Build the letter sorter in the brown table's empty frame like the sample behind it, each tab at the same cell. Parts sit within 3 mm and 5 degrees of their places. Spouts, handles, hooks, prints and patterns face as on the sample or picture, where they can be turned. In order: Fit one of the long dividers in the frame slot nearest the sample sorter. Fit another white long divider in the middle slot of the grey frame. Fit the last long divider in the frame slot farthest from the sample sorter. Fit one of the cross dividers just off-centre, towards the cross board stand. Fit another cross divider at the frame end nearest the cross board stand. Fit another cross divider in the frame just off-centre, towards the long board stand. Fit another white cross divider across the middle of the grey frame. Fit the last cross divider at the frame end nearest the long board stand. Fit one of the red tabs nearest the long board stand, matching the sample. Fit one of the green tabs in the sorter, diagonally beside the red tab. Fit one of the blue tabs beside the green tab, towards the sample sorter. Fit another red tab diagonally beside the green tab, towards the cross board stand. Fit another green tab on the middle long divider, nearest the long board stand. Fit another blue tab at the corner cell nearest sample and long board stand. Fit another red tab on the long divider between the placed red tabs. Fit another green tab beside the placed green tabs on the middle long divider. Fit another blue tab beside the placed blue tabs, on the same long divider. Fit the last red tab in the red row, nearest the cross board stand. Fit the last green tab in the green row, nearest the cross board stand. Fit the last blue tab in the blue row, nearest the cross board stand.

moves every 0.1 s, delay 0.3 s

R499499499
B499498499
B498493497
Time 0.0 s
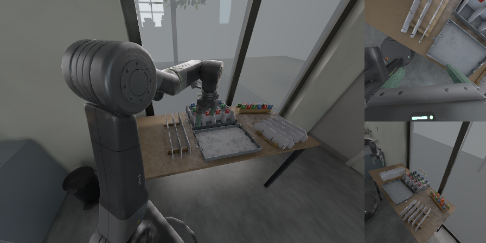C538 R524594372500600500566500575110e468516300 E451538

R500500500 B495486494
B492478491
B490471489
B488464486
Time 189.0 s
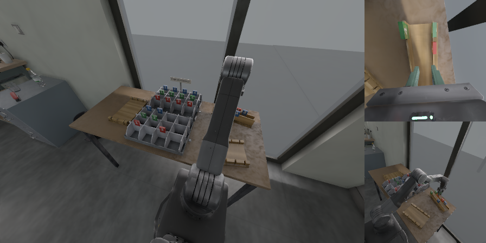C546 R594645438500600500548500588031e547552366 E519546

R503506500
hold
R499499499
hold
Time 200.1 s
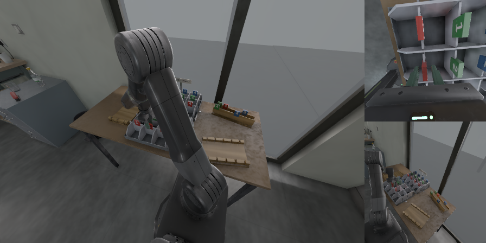C546 R443649384500600500531500595031e474524327 E519546

R528471514500501500500
R541486522500502500500
R546498525500503500500
R548504526
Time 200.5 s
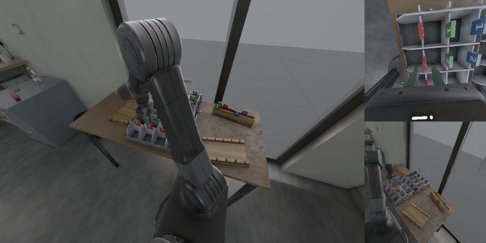C546 R444635385500600500531500595031e481519322 E519546

R548505526500502499500
R548505526500502499500
R548505526500502500500
R549505526500502500500
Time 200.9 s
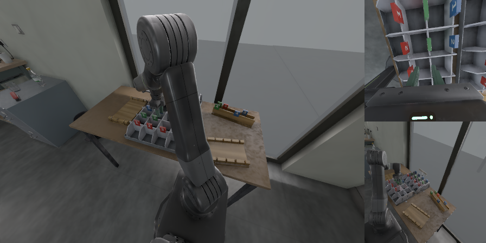C546 R463633395500600500534500594031e489519326 E519546

R549505526501503500500
R548505526
R548504526500502499500
R548504526500502499500
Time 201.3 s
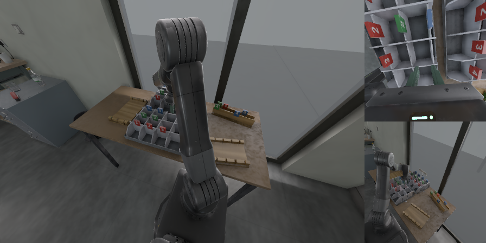C546 R484635407500600499537501593031e495521334 E519546

R548505526501502499500
R548505525501502500500
R548504525500503500500
R548504525
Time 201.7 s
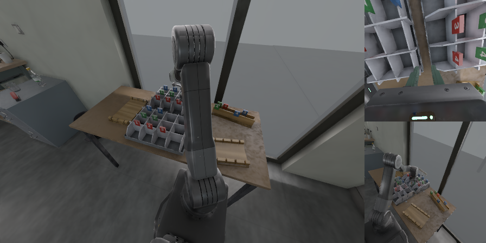C546 R504638419500600500540500592031e503525344 E519546

R548505525501502499500
R548505526501502499500
R548504526500502500500
R547504526500503500500
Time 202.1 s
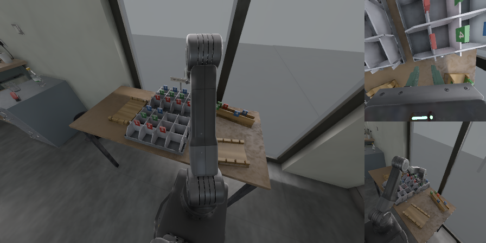C546 R525640431500600499543501590031e512532353 E519546

R547505525
R547505525501502500500
R548504526501502500500
R545506524501502499500
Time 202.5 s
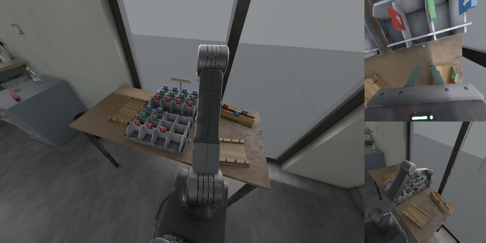C546 R546642442500600499546501589031e522542363 E519546

R540508521501502499500
R528510515
R515510508500501500500
R505507502
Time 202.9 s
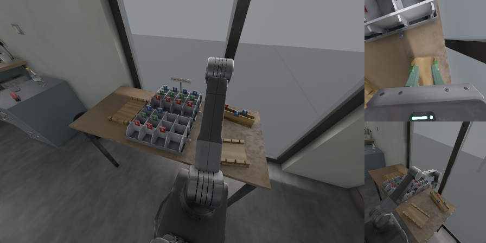C546 R566645454500600500549500587031e532555373 E519546

hold
hold
hold
hold
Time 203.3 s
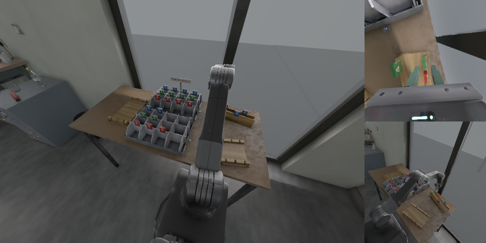C546 R575649458500600500550500586031e537564377 E519546

hold
hold
R499499499
hold
R499499499
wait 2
R500506498
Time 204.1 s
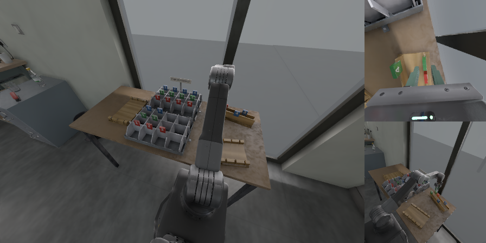C546 R574649458500600500550500586031e537564377 E519546

R500514497
R500521497
R500524497
R500523498500501500500
R500517499
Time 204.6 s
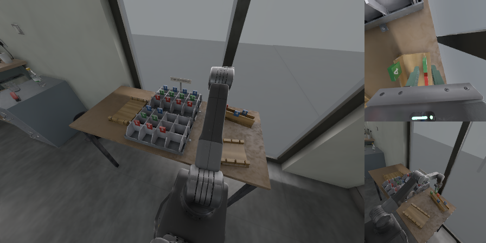C546 R574653458500600500550500586031e537565377 E519546

R500508499
hold
hold
R500499499500500500469
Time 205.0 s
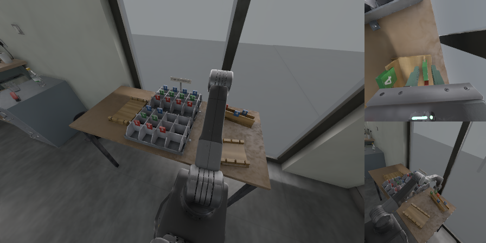C546 R574662457500600500551500586031e538569379 E519546

hold
hold
hold
hold
hold
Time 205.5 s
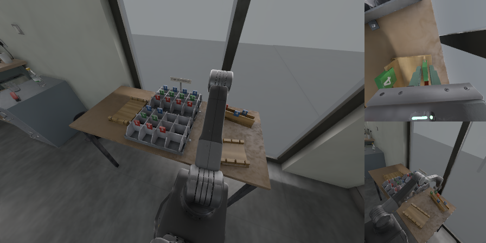C546 R575662457500600500551500586012e538569379 E519546

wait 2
R499492499
R499484499
R499472499
R497464497
R487460491500499500500
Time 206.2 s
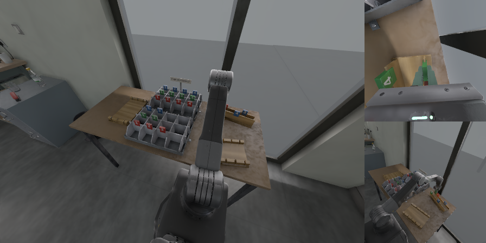C546 R574662457500600500551500586010e538568379 E519546

R475463484500498500500
R464472478500498500500
R458483474500498500500
R454492472500497500500
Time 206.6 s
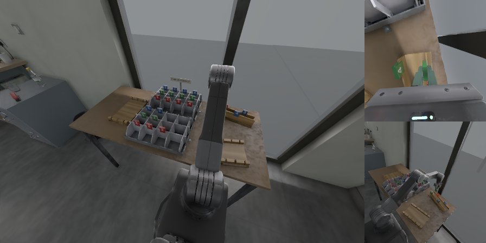C546 R572648456500600500551500586010e536560375 E519546

R454496472500497500500
R454498472500497500500
R454498472500497500500
R454498471499497501500
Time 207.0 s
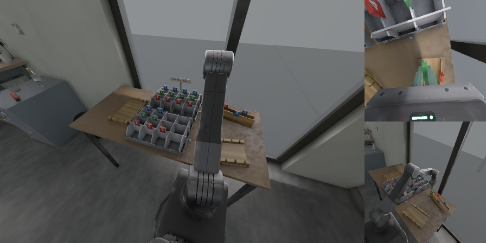C546 R555639445500600500547499588010e526544365 E519546

R454498471499498501500
R455498472500498500500
R455497472500497500500
R454497472500497500500
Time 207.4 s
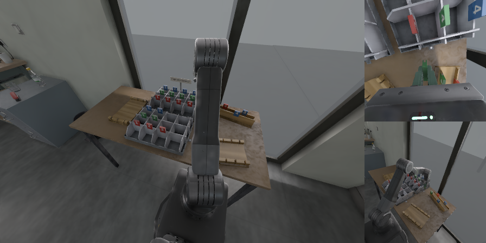C546 R535639433501600500543499590010e516533355 E519546

R454498472500497501500
R454498471500497501500
R455498471499497500500
R455498472500497500500
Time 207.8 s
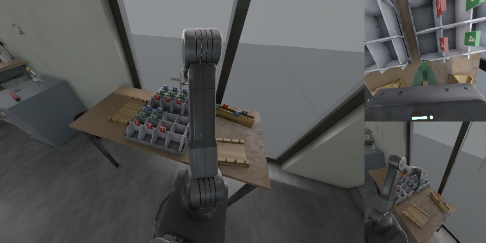C546 R515638422501600500540499592010e507526346 E519546

R455498472500497501500
R455499471500497501500
R455500472
R460505475499498500500
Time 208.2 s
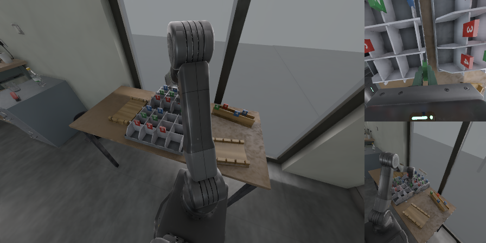C546 R495638410501600500536499593010e499522337 E519546

R467509479499498500500
R481512488
R494511495500499501500
R501507499
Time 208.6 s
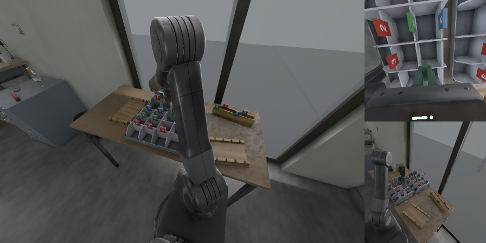C546 R475639398501600500532499595010e492520330 E519546

hold
hold
hold
hold
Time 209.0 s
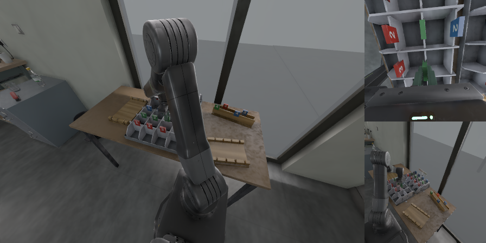C546 R470643395500600500531500595010e489521330 E519546

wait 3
R502502500
R502505501501501500500
R501507501
R500507500
R501508499
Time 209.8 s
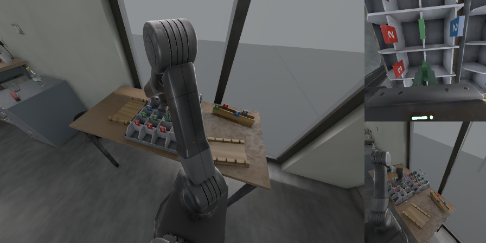C546 R471644395500600500531500595010e488521331 E519546

R501508499
R501509499
R501510499
R501507499
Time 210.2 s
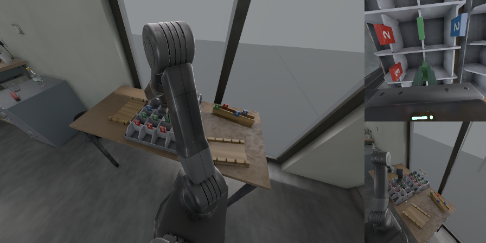C546 R471647396500600501532499595010e487522333 E519546

hold
hold
R501500500
hold
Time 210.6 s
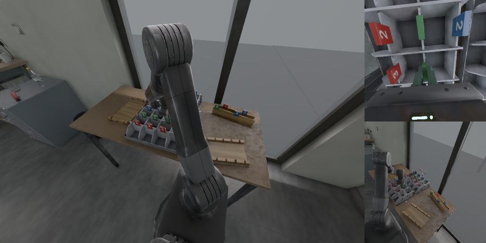C546 R471650396500600501532499595010e486523334 E519546

hold
hold
R501499499
hold
hold
hold
hold
R501499499500500500521
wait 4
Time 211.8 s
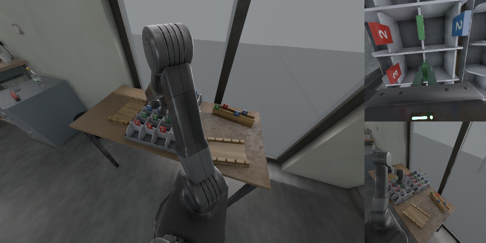C546 R471649396500600500532499595010e487523334 E519546

hold
R500497499
R500491499
R500478498
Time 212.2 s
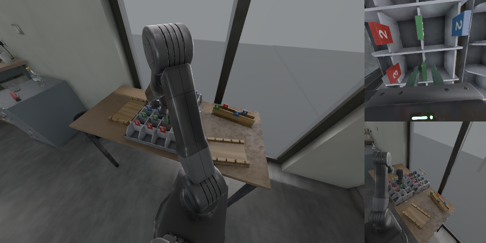C546 R471649396500600500532499595031e487523334 E519546

R501462498
R511459501
R530470506500501500500
R545485510499502500500
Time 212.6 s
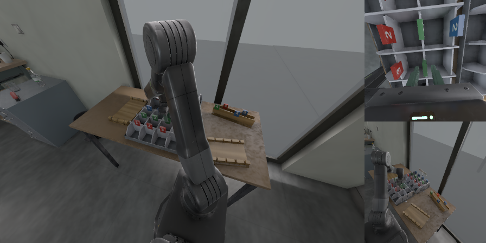C546 R471643395500600500532499595031e488521331 E519546

R551497512500502500500
R553504512500502500500
R554505512500502500500
R555505512500502500500
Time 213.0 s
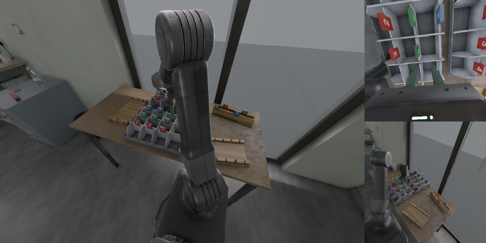C546 R484632399500600500533500594031e496517326 E519546

R554505512500502500500
R554505512501503499500
R554505512501503499500
R554505511
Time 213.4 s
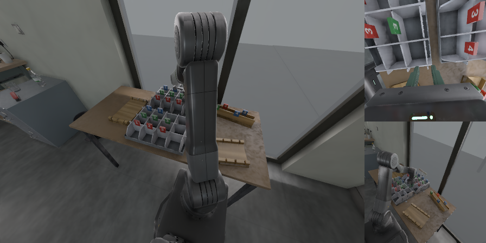C546 R508634405499600500536500593031e504518331 E519546

R553505511500502500500
R553505512500502499500
R554504512500502499500
R554504512500502500500
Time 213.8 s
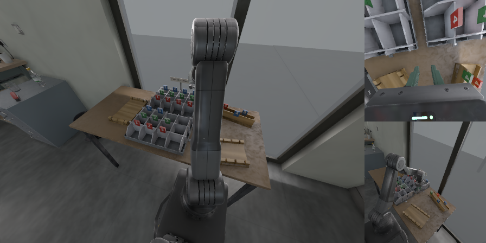C546 R531637410499600500539500592031e513521337 E519546

R553505512501503500500
R553505512501503499500
R553504511500502499500
R553505511500502499500
